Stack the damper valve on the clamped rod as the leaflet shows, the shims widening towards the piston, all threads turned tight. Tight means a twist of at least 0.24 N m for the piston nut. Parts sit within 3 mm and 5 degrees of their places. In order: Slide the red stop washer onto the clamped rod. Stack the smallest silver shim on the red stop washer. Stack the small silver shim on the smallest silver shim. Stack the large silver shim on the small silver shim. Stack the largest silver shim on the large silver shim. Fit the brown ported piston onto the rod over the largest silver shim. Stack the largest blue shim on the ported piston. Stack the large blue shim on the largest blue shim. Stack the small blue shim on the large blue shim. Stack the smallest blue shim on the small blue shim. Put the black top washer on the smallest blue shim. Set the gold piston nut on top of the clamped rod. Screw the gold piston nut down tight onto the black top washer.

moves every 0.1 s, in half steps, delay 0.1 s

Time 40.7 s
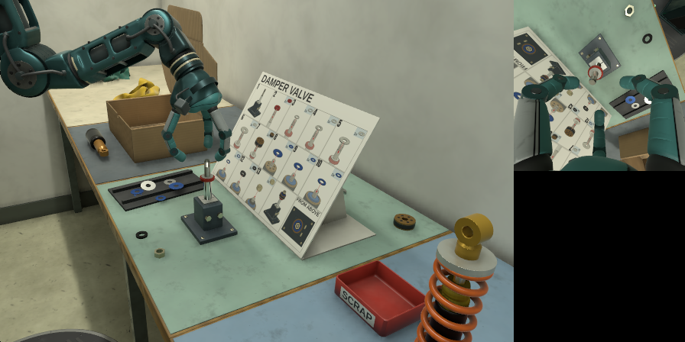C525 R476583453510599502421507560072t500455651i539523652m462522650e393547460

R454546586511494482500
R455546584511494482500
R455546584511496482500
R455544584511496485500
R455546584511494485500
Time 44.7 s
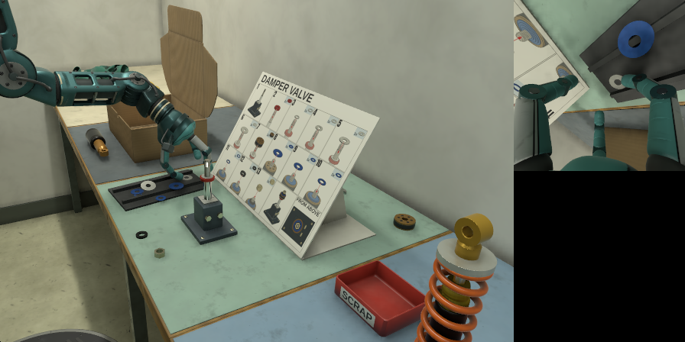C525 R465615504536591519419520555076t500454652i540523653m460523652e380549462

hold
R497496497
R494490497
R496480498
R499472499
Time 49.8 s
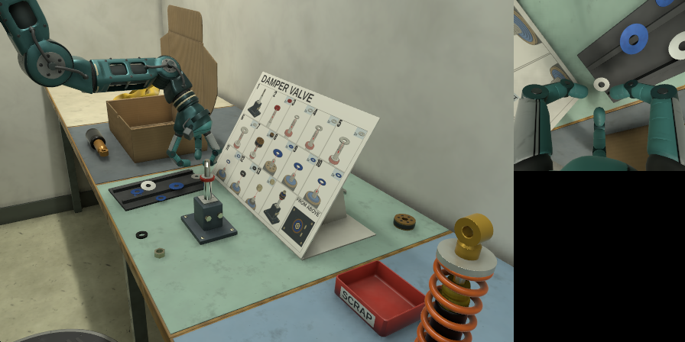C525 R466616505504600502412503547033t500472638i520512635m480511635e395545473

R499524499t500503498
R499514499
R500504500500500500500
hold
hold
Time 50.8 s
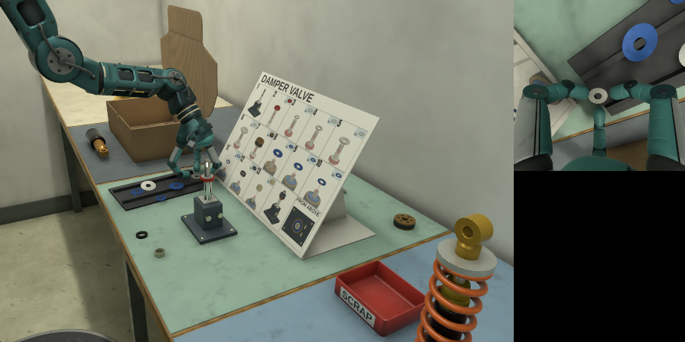C525 R465623505500600500411500545035t500474637i522513636m478513636e399544476

hold
hold
Rt500505500i496498500m504498500
hold
Rt500505500i496498500m504498500
Rt500503500i496498500m504498500
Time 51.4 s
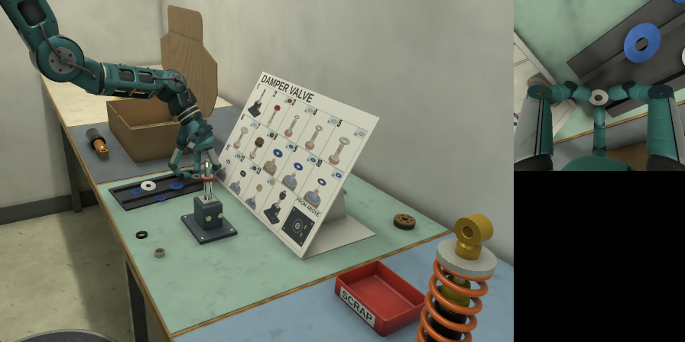C525 R465624505500600500411500546027t500479636i519511636m481511636e400543476

Rt500503500i496498500m504498500
Rt500503500i496498500m504498500
Rt500499499i499499499m501499499
Rt500501498i496498497m504498497
Rt500502497i495497496m505497496
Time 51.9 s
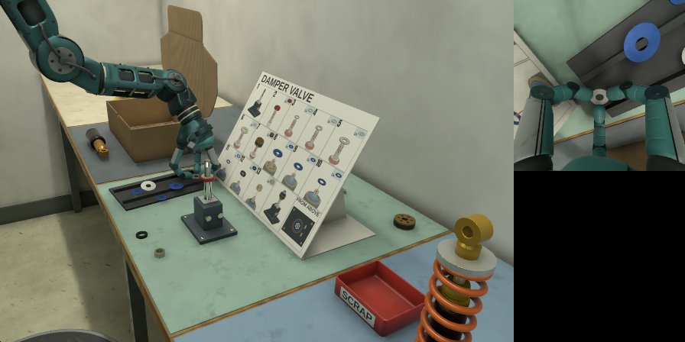C525 R465624505500600500411500546023t500480637i517510637m483510637e400543476

Rt500503498i496498497m504498497
hold
hold
R500492500
R500484500
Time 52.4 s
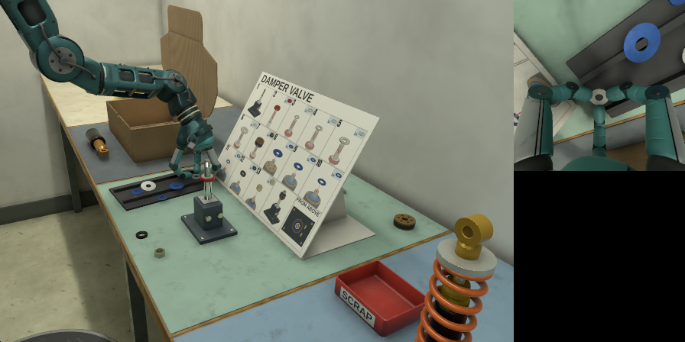C525 R465624505500600500411500546023t500480636i517510636m483510636e400543476

R502472496
R502464487500502500500
R509454462500504500500
R515448437500506500500
R519442417500506500500
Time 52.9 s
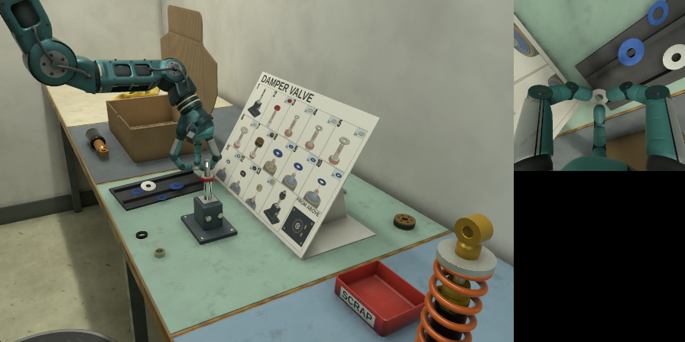C525 R466615500500600500412500547023t500480636i517510636m483510636e397545473

R521440407500508500500
R523440403500510500500
R524440402499510501500
R523438403499510501500
R524438405497510500500
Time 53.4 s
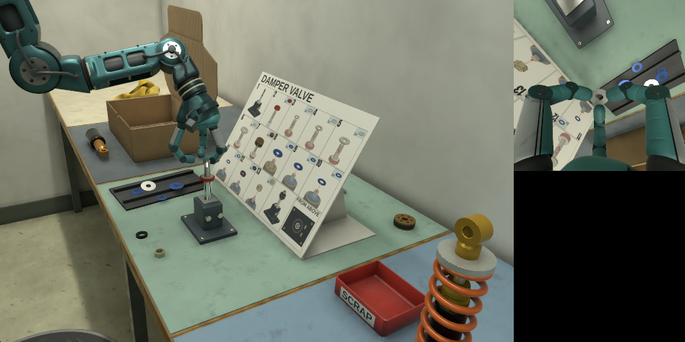C525 R472599475499600501416499554023t500480636i517510636m483510636e394546465

R522440406499510499500
R522444412500510500500
R519452423499508501500
R516460434
R513476450499502499500
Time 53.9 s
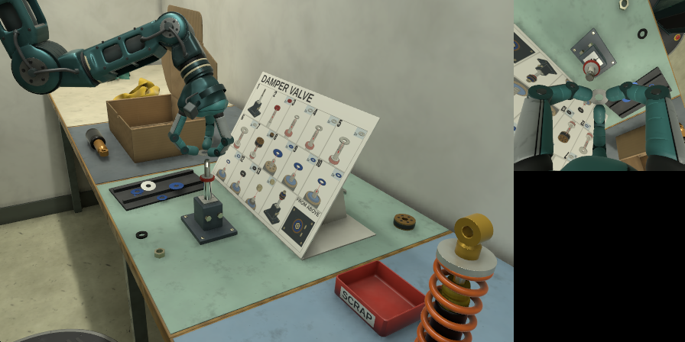C525 R477585453500600500420499560023t500480636i517510636m483510636e399545460

R509490462499502499500i497497498m503497498
R504506480i497497498m503497498
R502514493i497497498m503497498
R500514500i497497498m503497498
Ri497497498m503497498
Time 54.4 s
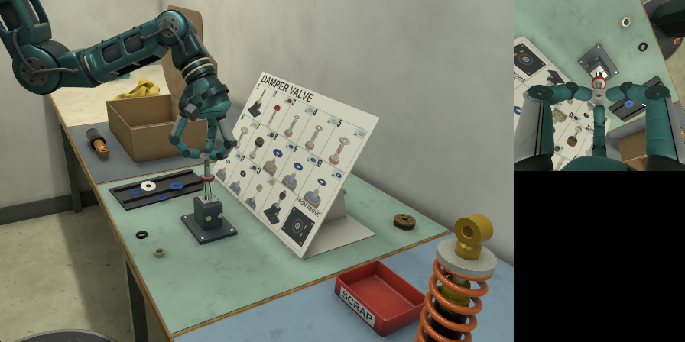C525 R479585446500600500421500561023t500480636i517510636m483510636e401545458

Ri497497498m503497498
Ri497497498m503496498
Ri497497498m503496498
R501500501i497497498m503496498
R501502501i497497498m503496498
R501508501i497496498m503496497
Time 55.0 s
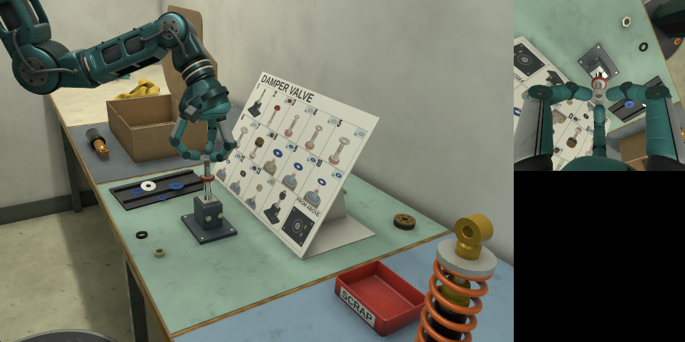C525 R479585446500600500421500561023t500480636i517510636m483510636e401545458

R500516500i497496498m503496497
R500524500i497496498m503496497
R500530500i497496498m503496498
R500532500i497496498m503496498
R500532500i497496498m503496498
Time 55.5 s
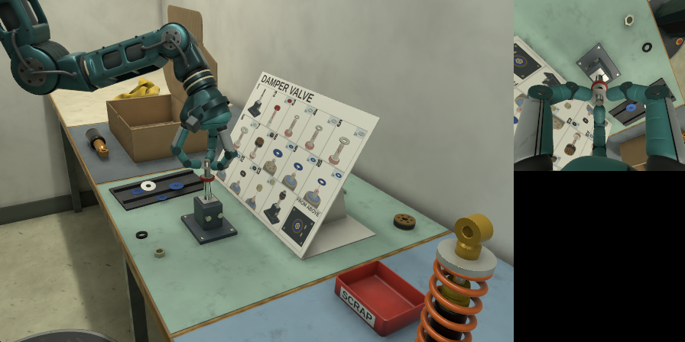C525 R479591446500600500421500561023t500480636i517510636m483510636e401545458

R500522500i497496498m503496498
R500512500t500502499i498497498m502497498
Rt500501499i499499499m501499499
Rt500499500i501500500m499500500
R500500500t500498500i501501500m499501500
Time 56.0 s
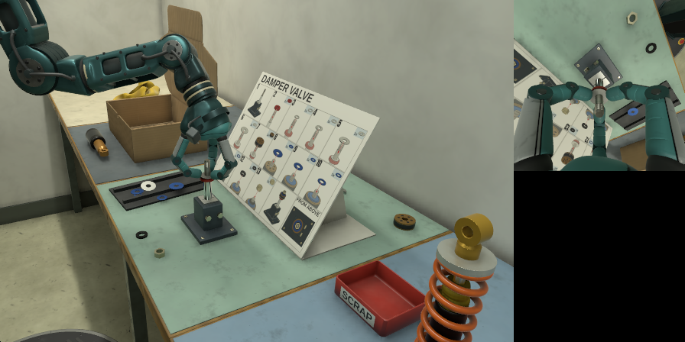C525 R479595446500600500421500561023t500480636i517510636m483510636e400545458

Rt500497500i502501500m498501500
Rt500494500i506503500m494503500
hold
hold
hold
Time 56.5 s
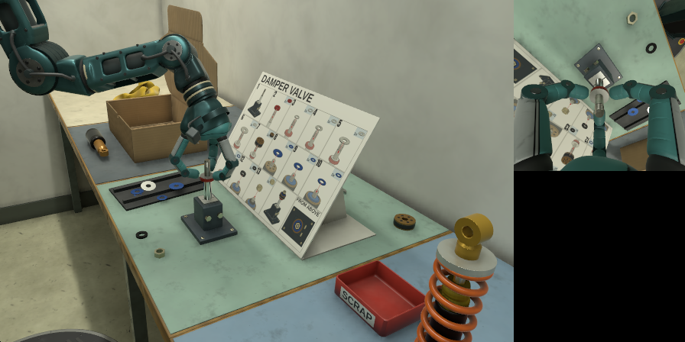C525 R479595446500600500421500561035t500474636i522513636m478513636e400545458

hold
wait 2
R500486500
R500472500
R500456500
R500448500
